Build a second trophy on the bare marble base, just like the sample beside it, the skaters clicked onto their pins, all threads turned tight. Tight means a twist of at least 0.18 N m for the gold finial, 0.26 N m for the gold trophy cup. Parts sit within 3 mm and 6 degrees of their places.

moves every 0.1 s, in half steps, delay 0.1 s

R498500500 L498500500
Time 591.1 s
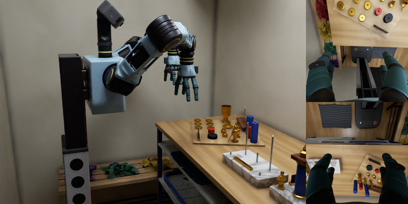C514 R534570556500600500468500595112t519434631i519566631m481566631r481434631e507505485 L525567630500600500532500405112t519566631i519434631m481434631r481566631e471524683

L495500503
L490500510
L478498523
L465498538
L448498557
L434498575
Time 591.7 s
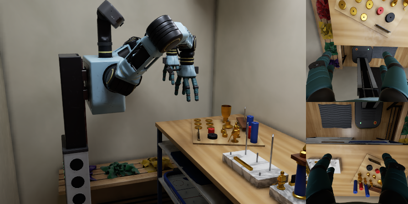C514 R534571556500600500468500595112t519434631i519566631m481566631r481434631e507505485 L522567633500600500531500405112t519566631i519434631m481434631r481566631e468525685

R496498501 L424498587
L421500592
L425500585
L434500575
L448500555
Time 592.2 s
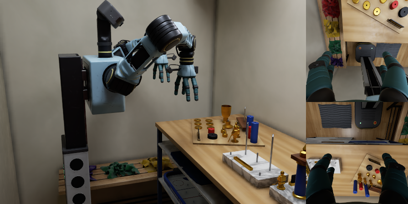C514 R534570556500600500468500595112t519434631i519566631m481566631r481434631e507505485 L507567651501600499532499405112t519566631i519434631m481434631r481566631e446532698

L465500538
L480498520
L490498510
hold
hold
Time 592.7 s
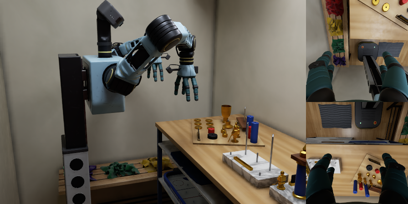C514 R534570556500600500468500595112t519434631i519566631m481566631r481434631e507505485 L501567658500600500532500405112t519566631i519434631m481434631r481566631e440534699

L498500498
hold
hold
hold
L497498496
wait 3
R498498498 L498496498e498490498
R498488498e500488500 L498488498e498482498
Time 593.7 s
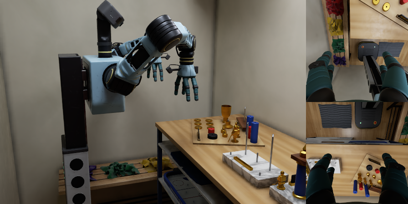C514 R534570556500600500468500595112t519434631i519566631m481566631r481434631e507505485 L501567658500600500532500405112t519566631i519434631m481434631r481566631e440534699

R498470498e500472500 L498470498e498466498
R498450498e500456500 L496452499e500456500
R498438498e500446502 L496438499e502446500
R498436498e500442502 L498434498e502442500
R498444498e500444502 L498442498e502444500
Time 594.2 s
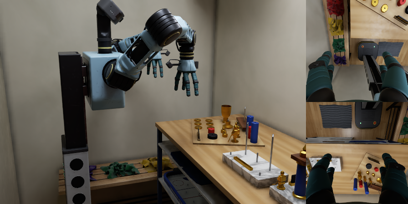C514 R534562556500600500468500595112t519434631i519566631m481566631r481434631e506497485 L500559658500600500532500405112t519566631i519434631m481434631r481566631e440525699

R498458498e504450501 L498458498e500452500
hold
hold
hold
L500498500
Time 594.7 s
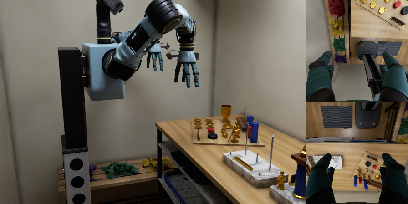C514 R534556556500600500468500595112t519434631i519566631m481566631r481434631e507491485 L500552658500600500532500405112t519566631i519434631m481434631r481566631e440519699

hold
hold
hold
B502500506
B505501518
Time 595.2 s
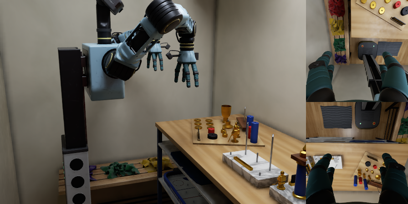C514 R534556557500600500468500595112t519434631i519566631m481566631r481434631e507491485 L500552658500600500532500405112t519566631i519434631m481434631r481566631e440519699

B509501534
B512502548
R501500504 B515503560
B517504569
B519504574
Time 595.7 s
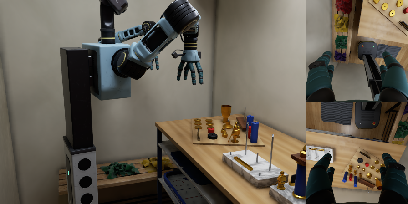C514 R541556578500600500452500588112t519434631i519566631m481566631r481434631e527491504 L490552672500600500548500412112t519566631i519434631m481434631r481566631e423519702

B519504576
B519504574
B517503568
B515503559
B512502547
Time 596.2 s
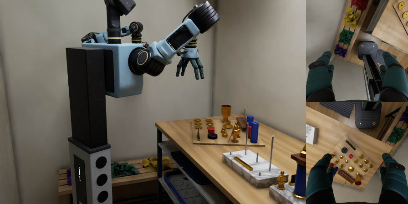C514 R544556611500600500431500573112t519434631i519566631m481566631r481434631e549491534 L471552689500600500569500427112t519566631i519434631m481434631r481566631e398519701

B509501533
B505500518
hold
hold
hold
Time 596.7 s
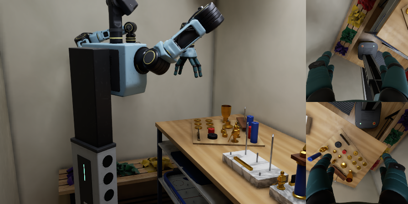C514 R543556618500600500427500568112t519434631i519566631m481566631r481434631e553491543 L465552692500600500573500432112t519566631i519434631m481434631r481566631e392519699

hold
hold
hold
R502498498
R511496494502504500500
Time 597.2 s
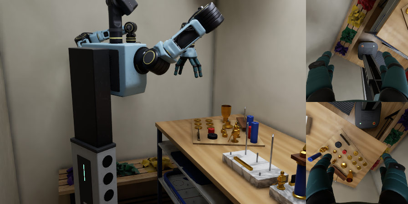C514 R543556619500600500427500568112t519434631i519566631m481566631r481434631e553491543 L465552692500600500573500432112t519566631i519434631m481434631r481566631e392519699

R529490490506510501500e500506478
R552486485511516502500e498512462
R577482476517522505500e497520444
R597480466522528506500e498532429
R613482454526532509500e497544417
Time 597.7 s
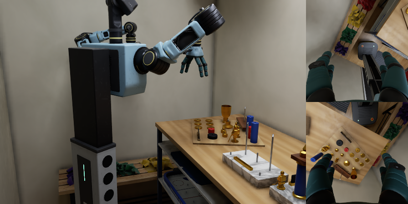C514 R554553616498600509435492576112t519434631i519566631m481566631r481434631e553494534 L465552692500600500573500432112t519566631i519434631m481434631r481566631e392519699

R623490442529534512500e497560413
R627506433532534518500e499580413
R623528430535532521500e502598418
R610554437538528525500e506616431
R591584455539520529500
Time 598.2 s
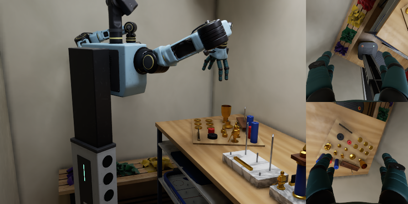C514 R577554605490595531455468584112t519434631i519566631m481566631r481434631e553507519 L465552692500600500573500432112t519566631i519434631m481434631r481566631e392519699

R568610482537508529500e522648477
R548630523536490525500e533658514
R521642571532470518500e543662559
R490642620530450506500e549654602
R456628664524434495500e551626641
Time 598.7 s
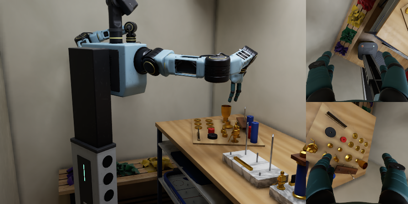C514 R589581609469578554460438567112t519434631i519566631m481566631r481434631e559544520 L465552691500600500573500432112t519566631i519434631m481434631r481566631e392519699

R425604691517422482500e547588670
R404578699510414471500e541546690
R394552693506410458500e528510696
R399530676502410449500e515476693
R413510653498414441500e499456684
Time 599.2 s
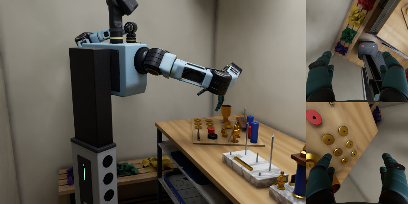C514 R572598648455582536420446525112t519434631i519566631m481566631r481434631e567554557 L465552692500600500573500432112t519566631i519434631m481434631r481566631e392519699

R432496626495420436500e486438664
R453484601493428434500e476428644
R472474581492438438500e469424621
R487470564493450444500e468432592
R497468546493462455500e470442571
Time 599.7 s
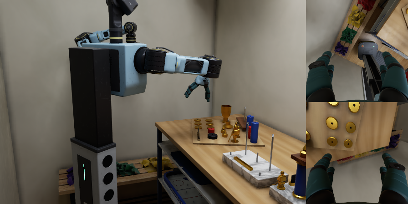C514 R563596670482597514403485480112t519434631i519566631m481566631r481434631e563541586 L465552692500600500573500432112t519566631i519434631m481434631r481566631e392519699

R502474530495474464500e475456550
R503482516498484478500
R501490506
hold
R500498498
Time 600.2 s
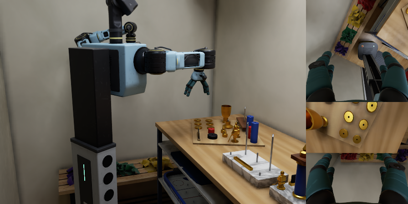C514 R564592674496599510405500469112t519434631i519566631m481566631r481434631e560535591 L465552692500600500573500432112t519566631i519434631m481434631r481566631e392519699

hold
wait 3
R499498494
hold
R499498494
hold
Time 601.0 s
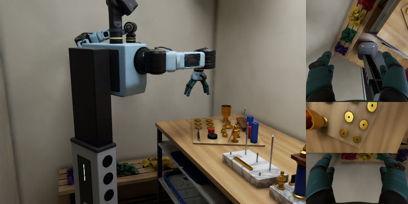C514 R564592674496599510405500469112t519434631i519566631m481566631r481434631e560535591 L465552692500600500573500432112t519566631i519434631m481434631r481566631e392519699

hold
R499512496t500508500i500492500m500492500r500508500
R499528496t500512500i500488500m500488500r500512500
R499556496t500511500
R500578498t500511499i500489499m500489499r500511499
R499598496t500511500i500489500m500489500r500511500
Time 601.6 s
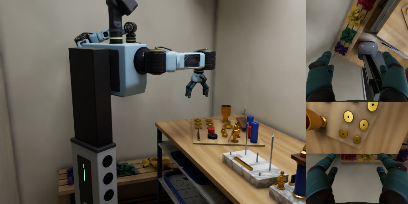C514 R564598674496599510405500469093t519446631i519555631m481555631r481445631e560538592 L465552692500600500573500432112t519566631i519434631m481434631r481566631e392519699

R500604498t500511500i500489500m500489500r500511500
R499606496t500512500i500488500m500488500r500512500
R499600496t500512500i500489500m500489500r500511500
R499582496t500510500i500489500m500489500r500511500
R500560498t500512499i500482498m500482498r500518498
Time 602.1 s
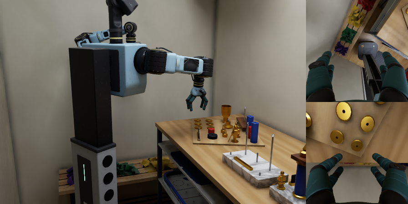C514 R564619674496599510405499469060t519463631i519540631m481540631r481460631e557548594 L465552692500600500573500432112t519566631i519434631m481434631r481566631e392519699

R500534498t500502500i500496500m500496500r500504500
R500514498500500498500t500512497i500482496m500482496r500518496
Rt500497500i500503500m500503500r500497500
R499498496
hold
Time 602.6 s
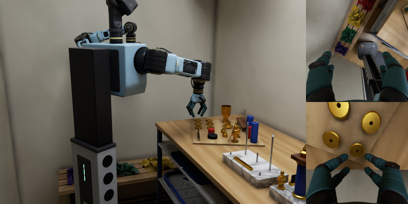C514 R564625674497599510405500468038t519472630i519526630m481526630r481474630e556550595 L465552692500600500573500432112t519566631i519434631m481434631r481566631e392519699

Ri500505501m500505501r500495501
R499502496
R499506494
R498514492
R501522494
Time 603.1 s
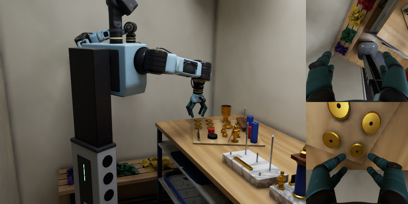C514 R564626673497599509405500469050t519467631i519533631m481533631r481467631e556551594 L465552692500600500573500432112t519566631i519434631m481434631r481566631e392519699

R499526494
R499524496
R499516496
R500508498
R500502498502500500500
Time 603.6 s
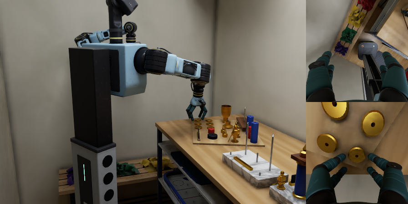C514 R564631673497600509405500469050t519467631i519533631m481533631r481467631e555553595 L465552692500600500573500432112t519566631i519434631m481434631r481566631e392519699

hold
Rt500505500i500495500m500495500r500505500
hold
Ri500495500m500495500r500505500
Rt500501500i500498500m500499500r500501500
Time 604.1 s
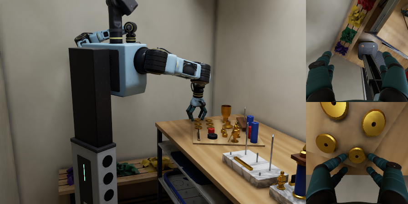C514 R564631673497599510405500469043t519471631i519530631m481530631r481470631e555553595 L465552692500600500573500432112t519566631i519434631m481434631r481566631e392519699

Rt500503500i500494499m500494499r500506499
Rt500507499i500489498m500489498r500511498
Rt500510498i500484496m500484496r500516496
Rt500510497i500486496
Rt500509498i500488497m500493498r500507498
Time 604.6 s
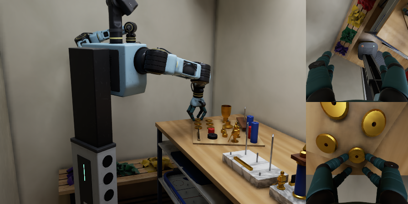C514 R564631673497599510405500469034t519475630i519525631m481516628r481484628e555553595 L465552692500600500573500432112t519566631i519434631m481434631r481566631e392519699

Rt500506499i500491498m500500501r500500501
Rt500505500i500493499m500504502r500496502
Rt500504500i500495499m500506502r500494502
Rt500503500i500496500m500506502r500494502
Rm500505501r500495501
R500496498t500502500i500497500m500504501r500496501
